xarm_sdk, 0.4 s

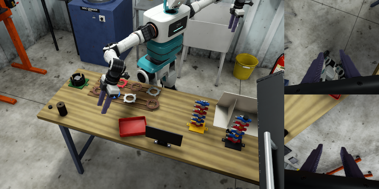R 290 -797 316, -13 -38 -92, 95 -31 0, 52. L 361 399 338, 0 0 -100, 79 -61 0, 45. Base. Camera 995 -1209 1186, -50 51 -70, 71 71 0
right.set_servo_cartesian([290.2, -796.7, 316.5, -179.8, 23.6, 72.0])
right.set_gripper_position(345)
left.set_servo_cartesian([360.6, 398.7, 338.4, 179.9, 0.2, 52.3])
left.set_gripper_position(301)
base.move(0.0, 0.0, 0.0)

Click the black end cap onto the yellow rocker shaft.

right.set_servo_cartesian([238.2, -883.4, 322.2, -179.9, 29.0, 81.5])
left.set_servo_cartesian([360.6, 399.0, 338.3, 179.9, 0.2, 52.3])
